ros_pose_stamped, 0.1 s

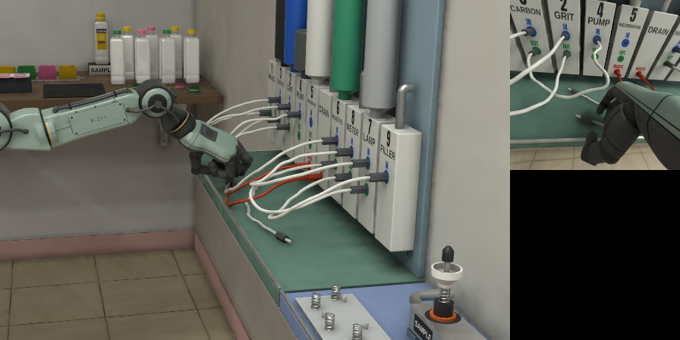R 612 62 27, 19 42 -89, 91 -41 0, 26, tips 22 25 129, 22 88 130, 8 53 89, -13 48 80. Camera 159 -1747 552, 27 93 -26, 96 -28 2
pose: {position: {x: 0.6123, y: 0.0621, z: 0.0272}, orientation: {x: -0.816, y: -0.527, z: -0.198, w: 0.129}}
gripper: {position: 0.0259}
thumb: {thumb_x: 0.0223, thumb_y: 0.0252, thumb_z: 0.1289}
index: {index_x: 0.0223, index_y: 0.0876, index_z: 0.1305}
middle: {middle_x: 0.0082, middle_y: 0.0526, middle_z: 0.0894}
ring: {ring_x: -0.0132, ring_y: 0.0482, ring_z: 0.0798}

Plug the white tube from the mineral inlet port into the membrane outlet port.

pose: {position: {x: 0.6123, y: 0.0621, z: 0.0231}, orientation: {x: -0.816, y: -0.528, z: -0.198, w: 0.129}}
gripper: {position: 0.0264}
thumb: {thumb_x: 0.0223, thumb_y: 0.0247, thumb_z: 0.1294}
middle: {middle_x: 0.0082, middle_y: 0.0523, middle_z: 0.0890}
ring: {ring_x: -0.0132, ring_y: 0.0484, ring_z: 0.0794}
